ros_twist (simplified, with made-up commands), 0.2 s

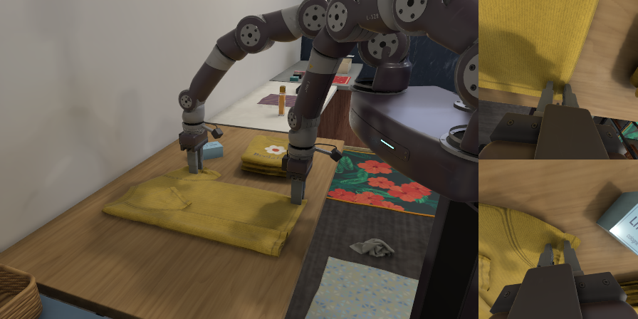R 509 -425 14, 0 0 -100, -43 -90 0, 24. L 229 -210 14, 0 0 -100, -44 -90 0, 22. Base. Camera 457 640 504, -7 -91 -40, -100 8 0

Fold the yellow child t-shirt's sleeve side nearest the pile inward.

right_twist: {linear: {x: 0.004, y: 0.008, z: 0.000}, angular: {x: 0.00, y: 0.00, z: 0.00}}
right_gripper: {position: 0.019}
left_twist: {linear: {x: 0.002, y: 0.008, z: 0.000}, angular: {x: 0.00, y: 0.00, z: 0.00}}
left_gripper: {position: 0.019}
cmd_vel: {linear: {x: 0.000, y: 0.000}, angular: {z: 0.00}}
